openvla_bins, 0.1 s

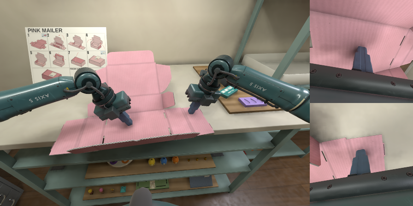R 152 32 542, -23 69 69, 96 6 27, 0. L -98 71 494, 42 64 64, 90 -40 -18, 0. Base. Camera 1240, 0 -78 -62

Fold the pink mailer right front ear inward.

129 130 125 129 132 131 0 128 128 128 129 131 131 0 128 128 128
